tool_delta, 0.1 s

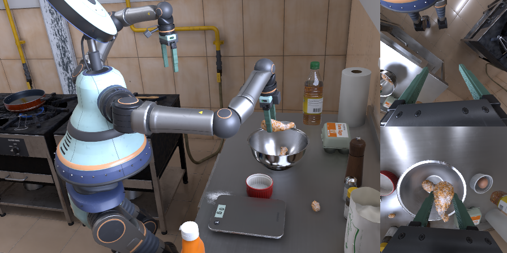R 236 647 1234, 13 99 11, 43 -16 89, 44. L -126 486 1522, 0 100 0, -49 0 87, 80. Camera 799, -4 45 89, 100 9 0

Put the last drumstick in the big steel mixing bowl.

R498496507500500500498 L500500500
